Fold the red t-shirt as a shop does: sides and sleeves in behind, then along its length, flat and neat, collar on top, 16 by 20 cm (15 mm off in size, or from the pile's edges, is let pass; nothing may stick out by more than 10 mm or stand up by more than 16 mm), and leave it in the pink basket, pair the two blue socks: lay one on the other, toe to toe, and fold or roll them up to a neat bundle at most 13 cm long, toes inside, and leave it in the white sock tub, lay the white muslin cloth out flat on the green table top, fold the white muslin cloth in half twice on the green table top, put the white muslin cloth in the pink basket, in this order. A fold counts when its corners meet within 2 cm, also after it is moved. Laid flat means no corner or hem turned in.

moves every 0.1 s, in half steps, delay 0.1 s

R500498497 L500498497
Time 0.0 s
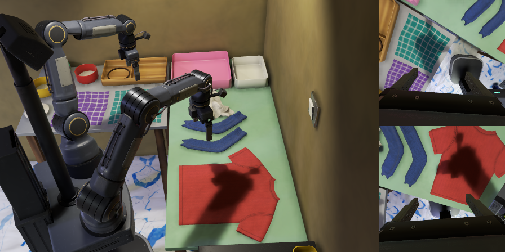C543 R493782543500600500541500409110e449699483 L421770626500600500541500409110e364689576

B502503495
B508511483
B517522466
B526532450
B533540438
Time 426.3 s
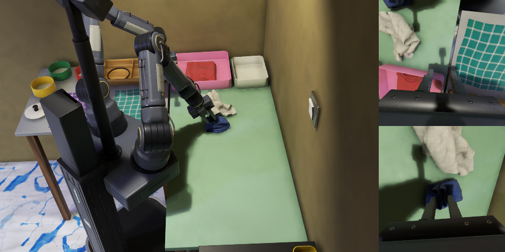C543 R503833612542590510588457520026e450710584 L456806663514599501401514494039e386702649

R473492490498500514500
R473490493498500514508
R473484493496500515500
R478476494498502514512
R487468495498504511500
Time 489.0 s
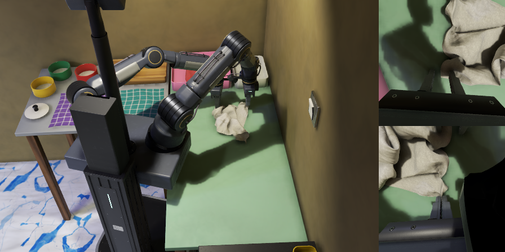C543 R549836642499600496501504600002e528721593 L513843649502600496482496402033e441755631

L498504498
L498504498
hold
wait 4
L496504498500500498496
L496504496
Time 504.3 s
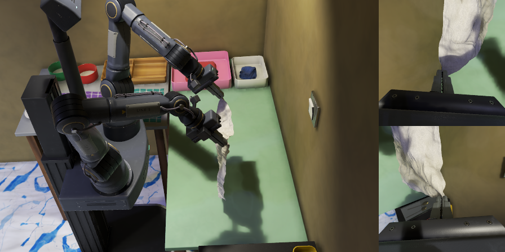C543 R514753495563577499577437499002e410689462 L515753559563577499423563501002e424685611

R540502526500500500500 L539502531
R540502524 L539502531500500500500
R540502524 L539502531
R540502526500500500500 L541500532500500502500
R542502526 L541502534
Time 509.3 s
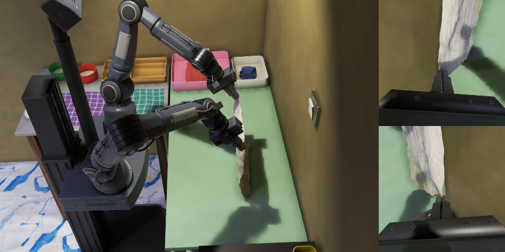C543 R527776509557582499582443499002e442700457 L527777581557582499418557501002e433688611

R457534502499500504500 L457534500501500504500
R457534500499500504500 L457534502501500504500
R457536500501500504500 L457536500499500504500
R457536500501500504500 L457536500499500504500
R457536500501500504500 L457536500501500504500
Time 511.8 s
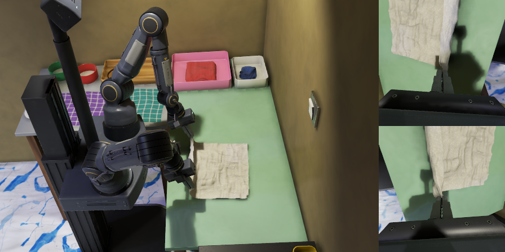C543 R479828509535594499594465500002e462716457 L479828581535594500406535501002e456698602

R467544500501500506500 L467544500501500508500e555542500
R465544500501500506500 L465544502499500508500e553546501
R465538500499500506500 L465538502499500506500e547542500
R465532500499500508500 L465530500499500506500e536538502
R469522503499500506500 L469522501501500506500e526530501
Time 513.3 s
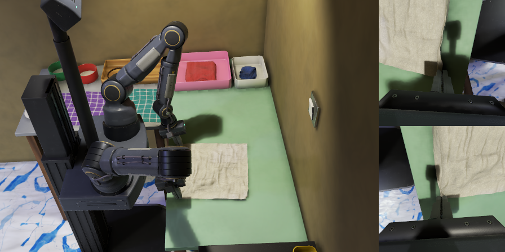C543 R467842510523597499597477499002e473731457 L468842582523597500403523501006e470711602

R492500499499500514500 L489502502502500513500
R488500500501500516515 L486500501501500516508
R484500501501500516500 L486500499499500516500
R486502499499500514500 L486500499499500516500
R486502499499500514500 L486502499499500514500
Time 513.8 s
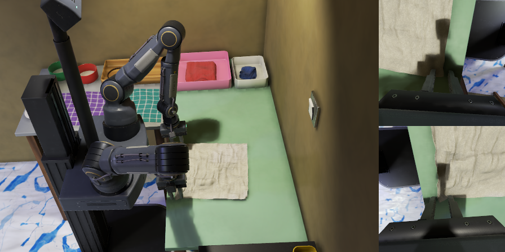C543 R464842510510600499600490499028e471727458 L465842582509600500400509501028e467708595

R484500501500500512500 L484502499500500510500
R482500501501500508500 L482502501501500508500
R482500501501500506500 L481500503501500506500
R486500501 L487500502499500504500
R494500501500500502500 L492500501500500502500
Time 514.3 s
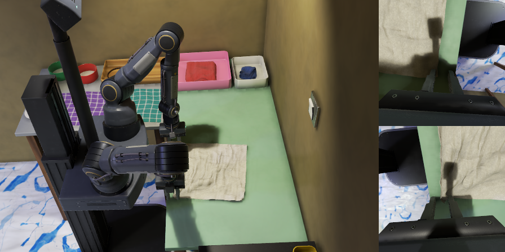C543 R460843510502600500600498499028e471727458 L461843582503600500400503501028e467707591

hold
hold
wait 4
L500502500
hold
hold
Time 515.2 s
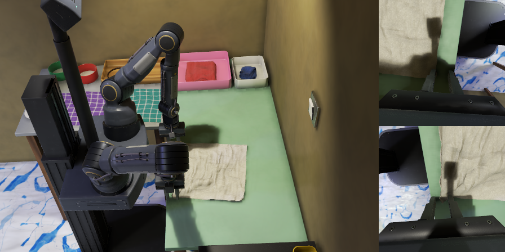C543 R460843510502600500600498499028e471727458 L461843582502600500400502501028e467707590

hold
R498492502
R498484502500502500495
R500476502500504502500
R500474500502504502488
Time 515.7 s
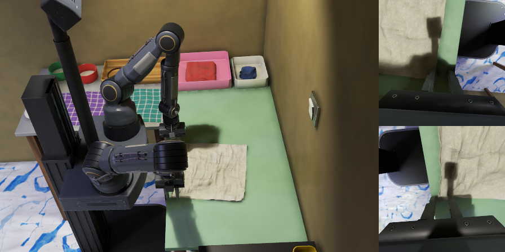C543 R460840510501600499600499497028e469724458 L461843582502600500400502501028e467707590

R504476501502504502500
R508482503499506504483
R519486507499506506500
R526490511501506506500 L498498502
R527502507
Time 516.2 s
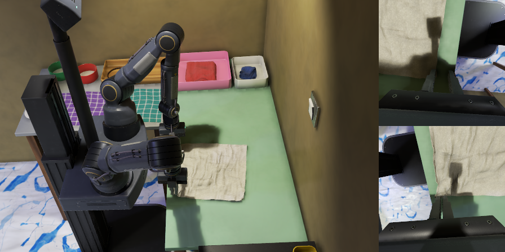C543 R464836511497600500600503493004e466720457 L461843582502600500400502501028e467707590

R522514504
R510522502 L498500500
R502522502
R498520502
R498516500
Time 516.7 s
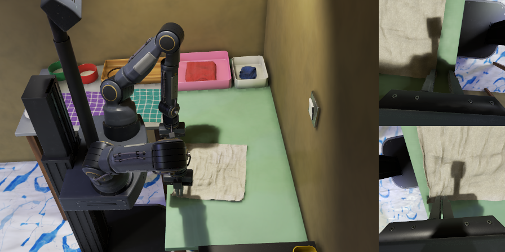C543 R467841512496600500600504492004e470725458 L461843582502600500400502501028e467707590

R498508500
hold
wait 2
R498500500
R498502500
hold
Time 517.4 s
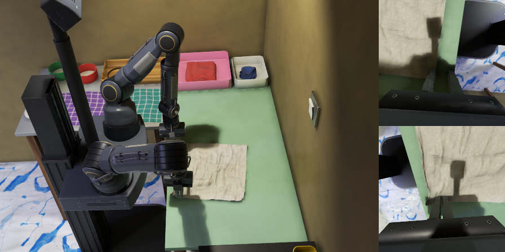C543 R467842511497600500600503492004e471726458 L461843582502600500400502501028e467707590

R498502502
R498502502
R498502500
R500502500
hold
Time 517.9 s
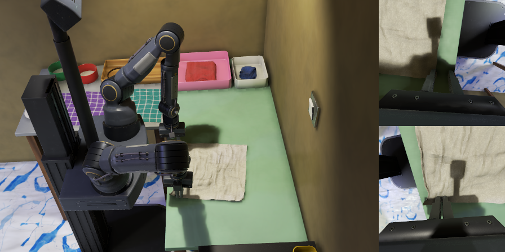C543 R467843511497600500600503492004e471727458 L461843582502600500400502501028e467707590

hold
R498500500
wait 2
R498500502500500500505
R496500501
R494502501498500500508
R494502501
R492502501500500500512
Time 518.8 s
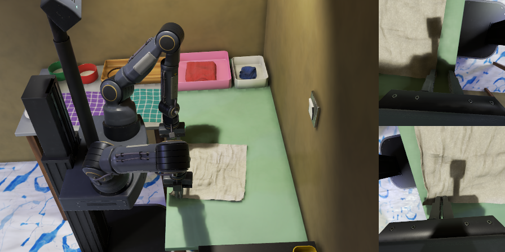C543 R466843512497600500600503492012e472727459 L461843582502600500400502501028e467707590

R494502501
R494500501500500500504
R492500501
R492502501500500500504
R492502501
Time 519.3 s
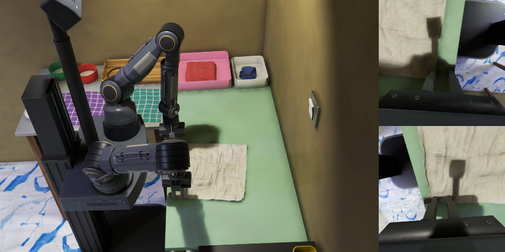C543 R465843512497600500600503492024e472727459 L461843582502600500400502501028e467707590

R492502501500500502504
R492500501
R494502501500500500504
R494502501
R494500501
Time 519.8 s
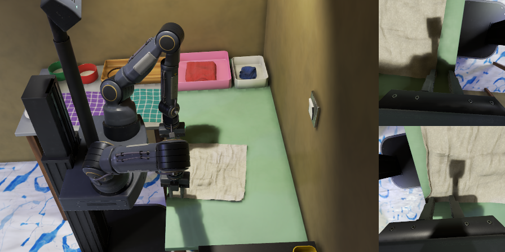C543 R464843512497600500600503492033e472727460 L461843582502600500400502501028e467707590

hold
R496502501
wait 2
R496502499500500502504
R494502501
R494502501502500502508
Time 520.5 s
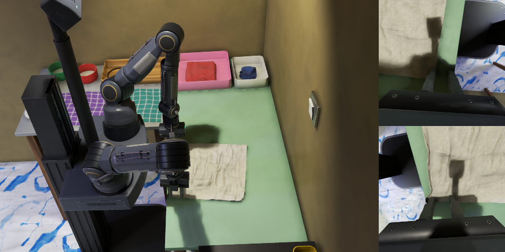C543 R464843512497600500600503492033e472727460 L461843582502600500400502501028e467707590

R492502501
R492500501
hold
hold
R498502500
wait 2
R498490502 L498486500
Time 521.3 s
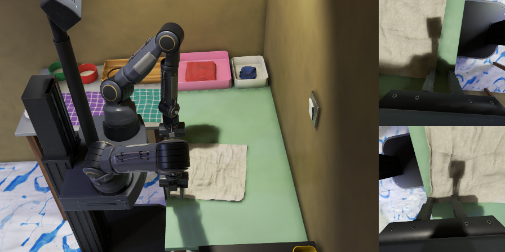C543 R463843512497600501600503492041e472727459 L461843582502600500400502501028e467707590

R498476500500502502497 L498474500500500500503
R498460500500500500496 L498460502
R500454500500500500500 L502456502500502500500
R509452497502502498500 L512452500498504502500
R519456493503504496500 L525454498497506504500
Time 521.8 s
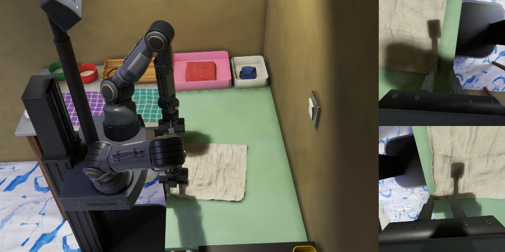C543 R463835512496600501600504492037e465718458 L461835582502600500400502502031e452698575

R532462492503504496500 L540460501498506502500e451490446
R540468493503504496500 L548468503498506502500
R540476493503504496500 L546478504498506502500
R532486494 L536486502498506502500
R517492495 L522494502
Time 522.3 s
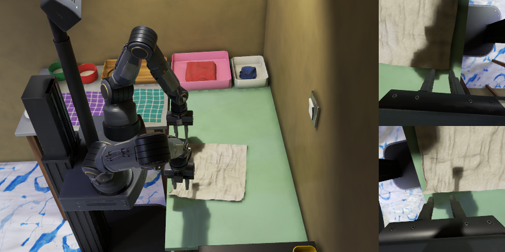C543 R472827510499600503599501488037e457714453 L472827582500600497400500508031e445697566

hold
hold
hold
hold
R512496500 L516494501
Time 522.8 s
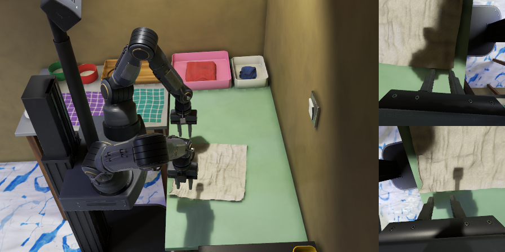C543 R473826509499600503599501488037e457714453 L474826582499600497400500508031e445697566

R529492497500500500497 L535490500
R550490495e504516489 L557486500
R562490495e510520488 L571486499
R572490495e516524493 L584488499500500502500
R576492493 L590490496500502502500
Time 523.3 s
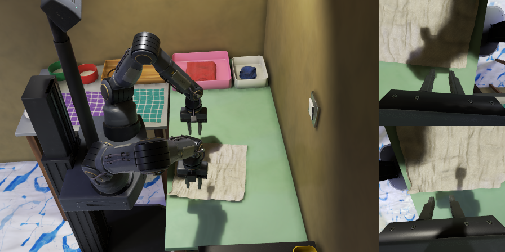C543 R487824508499600504599501488034e459717451 L490823581499600497400499508031e449701562

R576496493 L590492496
R578496494500500500500 L591494494
R580498494 L592500494500500500500
R578502494500500502500 L591504494500500502500
R578508494 L591508492
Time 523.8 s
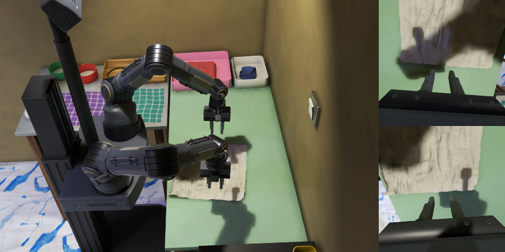C543 R508824506498600504599502488034e466725452 L514823580497600497400497509031e461712559

R576514495500500502500e539550509 L589514490500500502500e557556508
R574518495 L585518489500500502500
R568522496502500502500 L577522490500500502500
R551518497 L561520491
R537514499500500500500 L544514494
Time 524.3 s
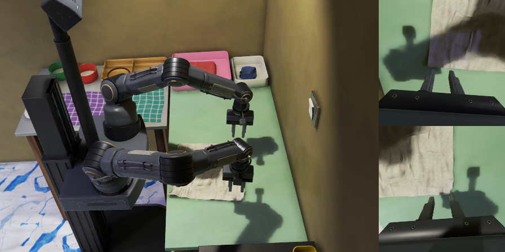C543 R526829505495600505599505489034e475736456 L535828577494600497401495509031e473727561

R520506500 L523506498500500500500
hold
L500498500
hold
hold
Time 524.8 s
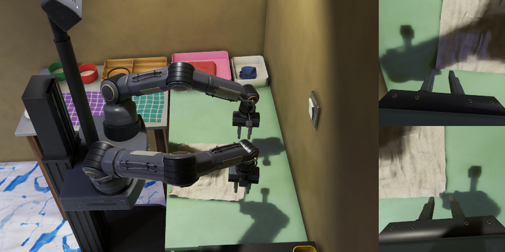C543 R528830504496600504599505489034e476738457 L538829577494600497401494509031e475730561

R492504501498506500494 L498498502
R485508503498512498483
R481516505497518495500
R479520504495522495473
R481526505493526493500
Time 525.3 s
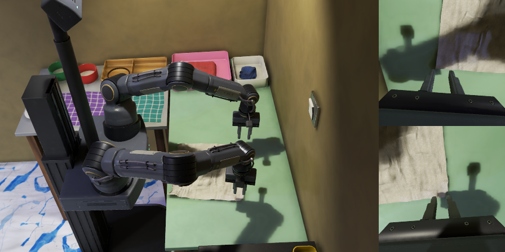C543 R525833505498600502597502477008e475736458 L538828577494600497401495509031e475730561

R485528503495526493500
R491530503497518495500
R496528499
R500524500
R498518500
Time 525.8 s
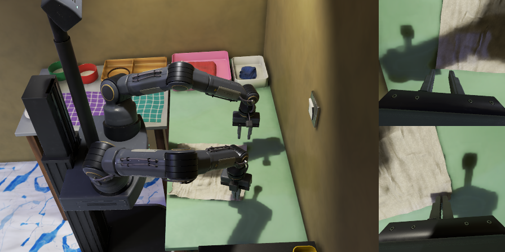C543 R524841505502600499594498465003e477737460 L538829577494600497401495509031e475730561

R498510502
R498502502
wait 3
R498500502
hold
R498502502
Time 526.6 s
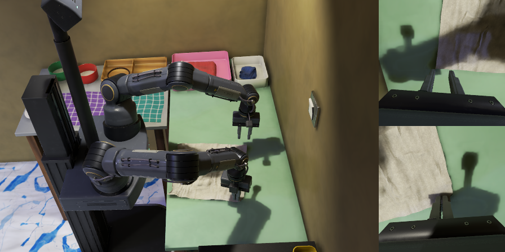C543 R524842505502600499594498465003e478738460 L538828577494600497401495509031e475730561

hold
R498502500
hold
R498502500
hold
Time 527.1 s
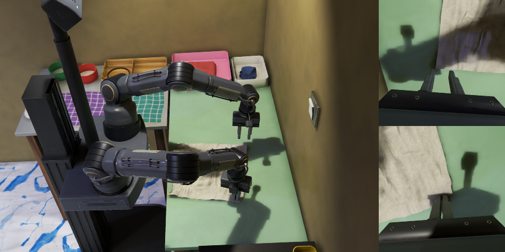C543 R524843505502600499594498465003e478739460 L538828577494600497401495509031e475730561

R498502502
hold
hold
R500500500500500500505
hold
R502500500500500500508
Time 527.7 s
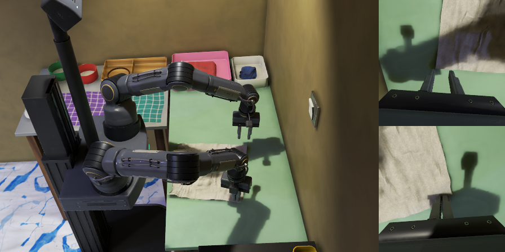C543 R524843505502600499594498465004e478739460 L538829577494600497401495509031e475730561

R502502498
R502500498500500500505
R504500499
R504500499500500500504
hold
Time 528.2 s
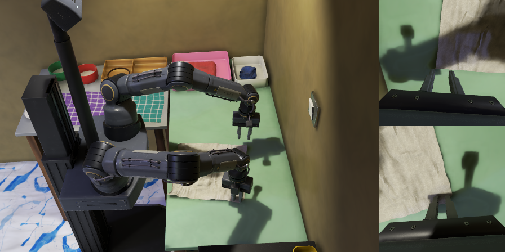C543 R525843505501600499594499465019e478739460 L538829577494600497401495509031e475730561

R502500498500500500504
R504500499
R504500499500500500504
R504500499
R502500498498500498504
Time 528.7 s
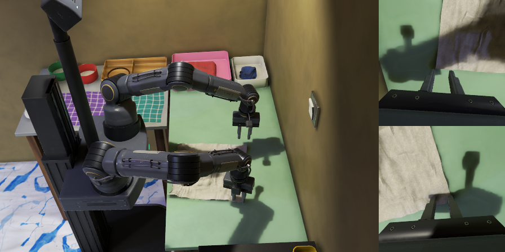C543 R526843504501600500594499465027e478740460 L538828577494600497401495509031e475730561

R502500498
R502500498
R502500498500500500500
hold
hold
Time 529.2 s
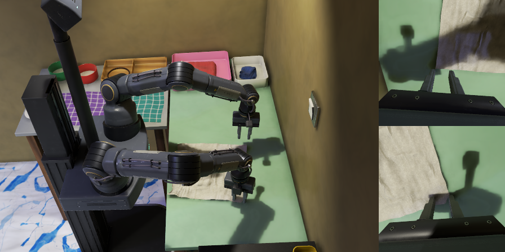C543 R527843504501600499594499465031e478740460 L538829577494600497401495509031e475730561

hold
R498492500
R500488500500502500497
R500484500500504500496
R500484500500508500500
R500486500502518500500
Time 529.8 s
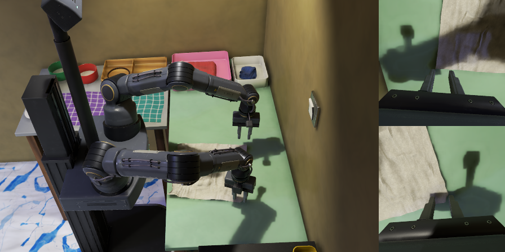C543 R527841504501600499593499462030e478739460 L538828577494600497401495509031e475730561

R500490500502528502500
R502492498502534502500
R504494499504536503500
R505494495504536503500
R505496495503534505500
